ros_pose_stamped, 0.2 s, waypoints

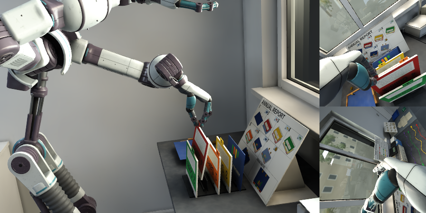R 626 -441 738, 95 30 -1, 27 -87 -41, 119, tips 21 -14 152, 30 130 154, 6 130 155. L 625 -221 238, -8 0 -100, -100 -2 8, 0, tips 22 -48 152, 35 -65 155, 8 -65 153. Base. Camera 396 -1630 740, 5 96 -28, 99 -9 -10
right_pose: {position: {x: 0.6257, y: -0.4407, z: 0.7377}, orientation: {x: -0.708, y: 0.041, z: -0.659, w: 0.250}}
right_gripper: {position: 0.1190}
right_thumb: {thumb_x: 0.0213, thumb_y: -0.0136, thumb_z: 0.1519}
right_index: {index_x: 0.0299, index_y: 0.1296, index_z: 0.1536}
right_middle: {middle_x: 0.0058, middle_y: 0.1302, middle_z: 0.1545}
left_pose: {position: {x: 0.6246, y: -0.2207, z: 0.2380}, orientation: {x: 0.715, y: -0.698, z: -0.028, w: 0.027}}
left_gripper: {position: 0.0000}
left_thumb: {thumb_x: 0.0218, thumb_y: -0.0481, thumb_z: 0.1524}
left_index: {index_x: 0.0347, index_y: -0.0646, index_z: 0.1549}
left_middle: {middle_x: 0.0082, middle_y: -0.0648, middle_z: 0.1531}
base: {forward: 0.0000, left: 0.0000, turn_left: 0.000}

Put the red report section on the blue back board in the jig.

right_pose: {position: {x: 0.6254, y: -0.4404, z: 0.7376}, orientation: {x: -0.709, y: 0.041, z: -0.658, w: 0.250}}
right_thumb: {thumb_x: 0.0212, thumb_y: -0.0135, thumb_z: 0.1519}
left_pose: {position: {x: 0.6296, y: -0.2218, z: 0.2941}, orientation: {x: 0.715, y: -0.698, z: -0.033, w: 0.031}}
left_thumb: {thumb_x: 0.0246, thumb_y: -0.0711, thumb_z: 0.1428}
left_index: {index_x: 0.0311, index_y: -0.0524, index_z: 0.1498}
left_middle: {middle_x: 0.0073, middle_y: -0.0552, middle_z: 0.1484}
